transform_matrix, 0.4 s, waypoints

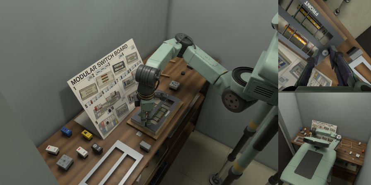R 533 255 868, 0 0 -100, -70 72 0, 31. Base. Camera 235 741 1566, 41 -60 -69, -82 -57 1
matrix: -0.717 -0.697 0.001 0.533 -0.697 0.717 -0.001 0.255 0.000 -0.002 -1.000 0.868; gripper: 0.031
base: 0.000 0.000 0.000

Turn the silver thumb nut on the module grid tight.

matrix: -0.221 -0.975 0.000 0.533 -0.975 0.221 0.000 0.256 0.000 0.000 -1.000 0.867; gripper: 0.013
